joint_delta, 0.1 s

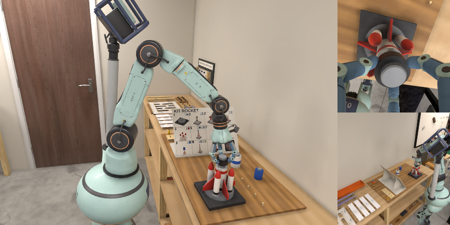R joints 16 8 118 -5 40 93, 415 -136 1068, 13 -12 -98, -26 -96 8, 47, tips 0 -33 145, 26 15 145, -27 15 145. Torso joints 310. Base. Camera -32 -922 1595, 23 91 -34, 97 -23 2

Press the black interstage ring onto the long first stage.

R499505501496496504486t500530486i466478479m534478478 B500500500
